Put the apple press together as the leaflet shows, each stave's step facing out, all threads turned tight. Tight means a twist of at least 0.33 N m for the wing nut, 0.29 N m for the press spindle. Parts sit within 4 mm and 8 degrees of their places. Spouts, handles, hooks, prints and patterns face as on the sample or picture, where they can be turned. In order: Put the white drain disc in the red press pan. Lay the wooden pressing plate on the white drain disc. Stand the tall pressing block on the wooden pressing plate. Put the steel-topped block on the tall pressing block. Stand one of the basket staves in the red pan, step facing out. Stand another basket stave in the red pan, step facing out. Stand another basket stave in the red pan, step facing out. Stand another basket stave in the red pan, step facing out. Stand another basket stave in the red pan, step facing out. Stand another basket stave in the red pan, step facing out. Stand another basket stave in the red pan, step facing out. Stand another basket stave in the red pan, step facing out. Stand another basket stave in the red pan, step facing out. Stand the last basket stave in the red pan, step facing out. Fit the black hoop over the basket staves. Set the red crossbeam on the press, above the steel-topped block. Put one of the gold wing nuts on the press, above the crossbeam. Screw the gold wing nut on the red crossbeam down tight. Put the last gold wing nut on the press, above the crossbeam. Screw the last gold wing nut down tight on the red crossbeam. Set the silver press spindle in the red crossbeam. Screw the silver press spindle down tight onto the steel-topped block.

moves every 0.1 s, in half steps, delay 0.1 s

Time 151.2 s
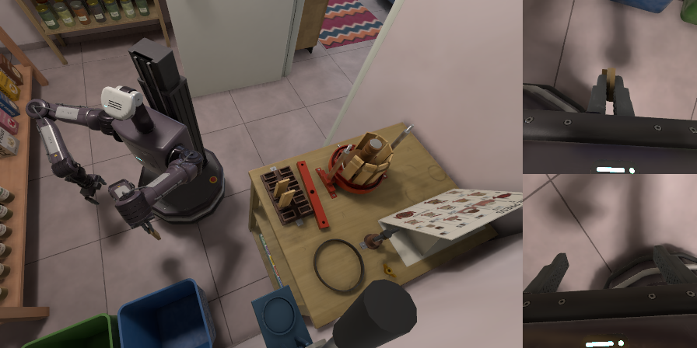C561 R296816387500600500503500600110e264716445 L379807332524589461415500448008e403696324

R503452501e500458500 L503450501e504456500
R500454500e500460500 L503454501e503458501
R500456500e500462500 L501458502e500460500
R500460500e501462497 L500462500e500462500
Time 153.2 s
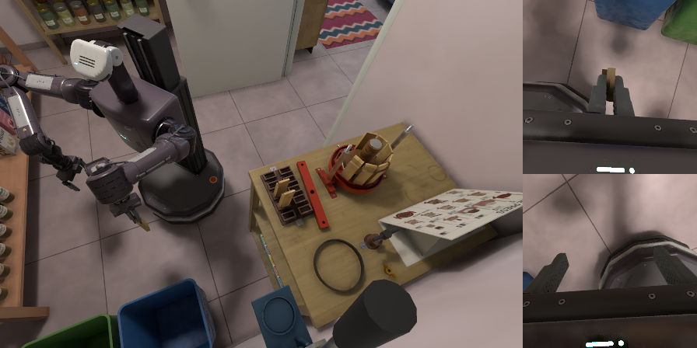C561 R297772387500600500503500600110e264674446 L379763332524589461415500448008e404652324

R503454501e499458498 L502454499e502458499
R503454501e501458497 L500456500e500458500
R501460502e501460497 L501460502e500460500
R500462500e501462497 L503462501e500462500
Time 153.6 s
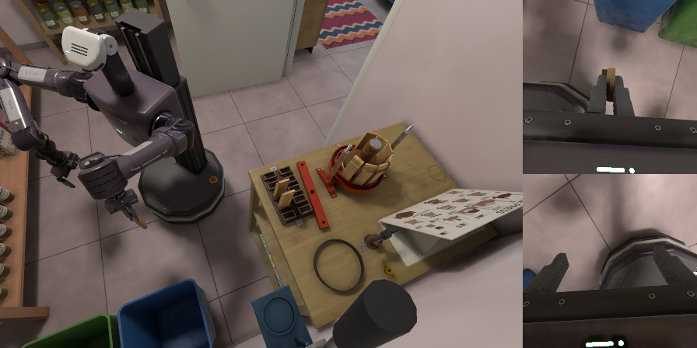C561 R297763387500600500503500600110e264665446 L379754332524589461415500448008e404643324

R502462499e501462497 L503462501e502464499
R503464501e500466496 L501466502e499466498
R501462502e499464498 L501462502e499464498
R500458500e499458498 L502458499e500460500
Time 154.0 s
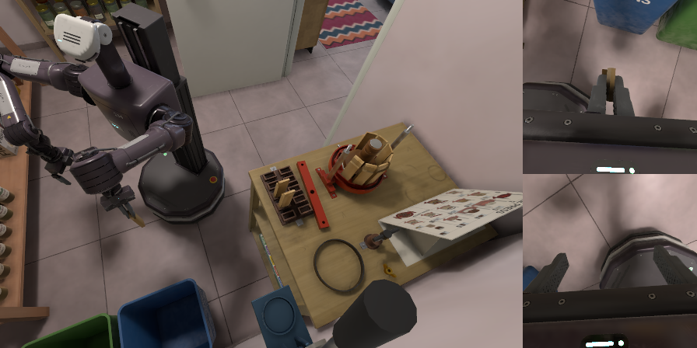C561 R297755387500600500503500600110e264657446 L379746332524589461415500448008e404635324

R503460501e500460496 L503460501e500462500
R503460501e501462497 L503460501e500462500
R501458502e499462498 L501460502e500462500
R501460502e499462498 L501460502e500462500
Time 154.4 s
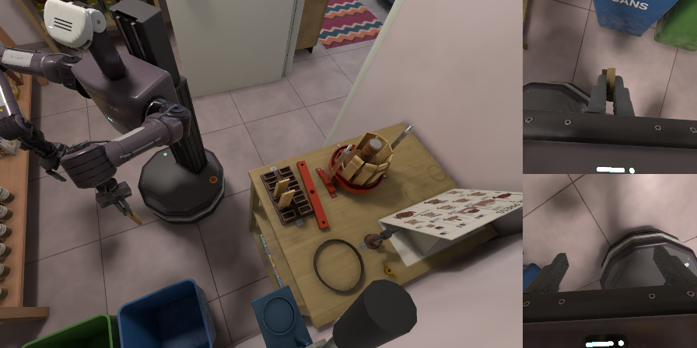C561 R297746387500600500503500600110e264648446 L379737332524589461415500448008e404626324

R503462501e500462496 L501462502e499464498
R502460499e500460496 L502460499e499462498
R502458499e500458496 L502458499e500460500
R501460502e501460497 L503460501e500462500
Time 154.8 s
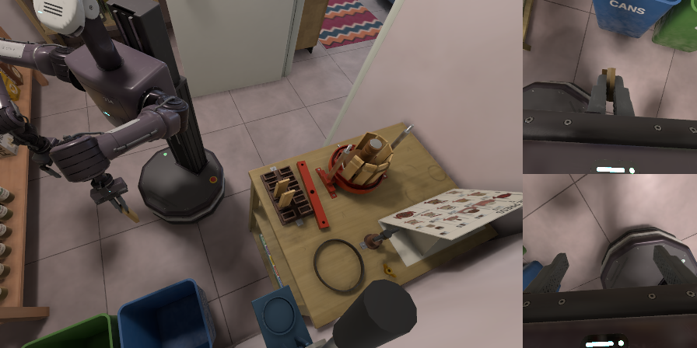C561 R297737386500600500503500600110e264639446 L379729332524589461415500448008e404618324

R501460502e499462498 L502460503e500462500
R503460501e501462497 L501462502e500462500
R503464501e500464496 L503464501e500466500
R503466501e500466496 L503468501e499468498
